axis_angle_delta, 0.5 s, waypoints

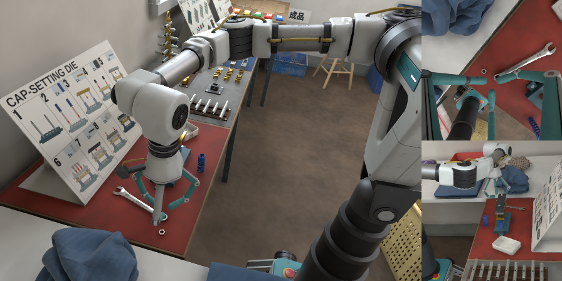R 482 161 31, 0 1 -100, 21 -98 -1, 23, tips 0 -18 167, 16 9 167, -16 9 167. Base. Camera 313 575 597, 15 -79 -60, -96 -25 9

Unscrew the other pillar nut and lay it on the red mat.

position: 2.5 -9.7 10.0; rotation: 0.00 0.01 -1.00 59.5; gripper: 2.3; thumb: 0.0 0.0 0.0; index: 0.0 0.0 0.0; middle: 0.0 0.0 0.0
base: 0.0 0.0 0.0
